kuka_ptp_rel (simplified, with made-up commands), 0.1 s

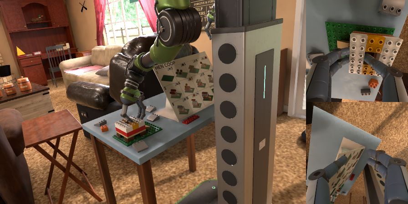R joints 56 -10 131 43 -111 114, 300 -419 341, 0 0 -100, -86 -50 0, 42, tips 0 -30 145, 12 30 146, -12 29 147. L joints -11 -25 97 -37 -80 -71, 270 244 73, 2 -5 -100, 3 100 -5, 27, tips 0 22 144, 12 -22 146, -12 -22 146. Torso joints 796. Base. Camera -513 735 462, 75 -58 -33, -64 -76 -13

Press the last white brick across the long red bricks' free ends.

R: PTP_REL {A1 0.01, A2 -0.02, A3 -0.04, A4 -0.01, A5 0.04, A6 -0.05}
R: GRIP(42.6)
L: PTP_REL {A1 -0.01, A2 0.02, A3 -0.06, A4 -0.01, A5 0.03, A6 0.04}
L: GRIP(29.1)
L: SET_thumb({thumb_x 0.0, thumb_y 1.1, thumb_z 0.5})
